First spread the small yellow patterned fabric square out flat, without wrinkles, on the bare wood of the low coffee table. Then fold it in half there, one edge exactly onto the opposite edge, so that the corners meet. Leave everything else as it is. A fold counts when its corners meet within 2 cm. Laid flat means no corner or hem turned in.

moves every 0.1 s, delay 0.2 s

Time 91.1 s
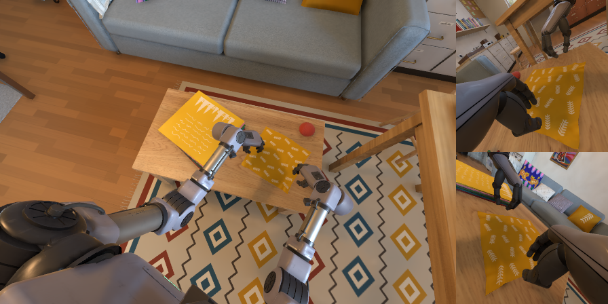C569 R577702300489599512482486597025t515527624i522567626m505567625r487567622l468568610e539647210 L531702331516599495403514479026t515474624i522433625m505433625r487433622l468432610e461647261

hold
hold
hold
hold
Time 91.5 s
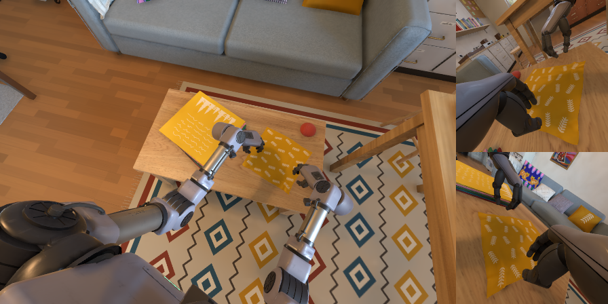C569 R577702300489599512482486597025t515527624i522567626m505567625r487567622l468568610e539647210 L531702331516599495403514479026t515474624i522433625m505433625r487433622l468432610e462647261

hold
R501499500 L501499500
R500494500e500494500 L500494500e500494500
R499488500e500488500 L500488500e500488500
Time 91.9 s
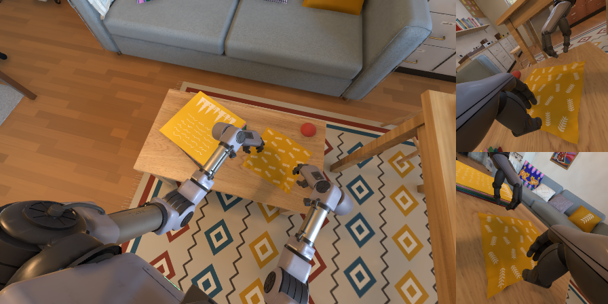C569 R577702300489599512482486597025t515527624i522567626m505567625r487567622l468568610e539647210 L530702331516599495403514479026t515474624i522433625m505433625r487433622l468432610e462647261

R500486500e500485500 L500486500e500485500
R500490500e500489500 L500491500e500489500
hold
R500500500
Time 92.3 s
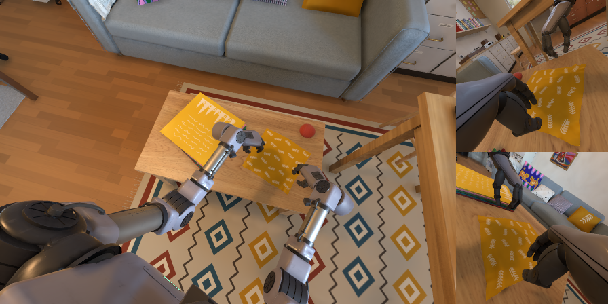C569 R577702300489599512482486597025t515527624i522567626m505567625r487567622l468568610e539647210 L530702331516599495403514479026t515474624i522433625m505433625r487433622l468432610e462647261

hold
L500499500
hold
R502500503500502500500 L503500503500498500500
